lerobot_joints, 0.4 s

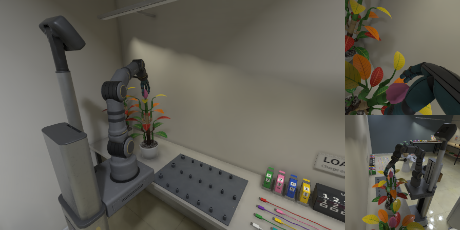R joints -22 -5 6 83 -2 66 4, 418 199 486, -2 0 -100, 92 40 -2, 64, tips 12 1 104, 20 77 106, 6 77 105. Torso joints 581. Base. Camera -322 -626 715, 74 59 -34, 62 -78 -2
{"j1.pos": -21.8, "j2.pos": -5.2, "j3.pos": 5.7, "j4.pos": 83.4, "j5.pos": -1.7, "j6.pos": 66.2, "j7.pos": 4.4, "grip.pos": 79, "thumb_x.pos": 12.3, "thumb_y.pos": 0.9, "thumb_z.pos": 104.4, "index_x.pos": 19.8, "index_y.pos": 77.3, "index_z.pos": 105.5, "middle_x.pos": 6.0, "middle_y.pos": 76.6, "middle_z.pos": 105.2, "t1.pos": 581.1, "forward.pos": 0.0, "left.pos": 0.0, "turn_left.pos": 0.0}

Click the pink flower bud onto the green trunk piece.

{"j1.pos": -21.9, "j2.pos": -3.3, "j3.pos": 5.9, "j4.pos": 76.7, "j5.pos": -1.9, "j6.pos": 71.0, "j7.pos": 4.4, "grip.pos": 80, "thumb_x.pos": 12.3, "thumb_y.pos": 1.0, "thumb_z.pos": 104.5, "index_x.pos": 19.8, "index_y.pos": 77.7, "index_z.pos": 105.5, "middle_x.pos": 5.0, "middle_y.pos": 77.5, "middle_z.pos": 105.2, "t1.pos": 581.1, "forward.pos": -0.1, "left.pos": 0.0, "turn_left.pos": 0.0}
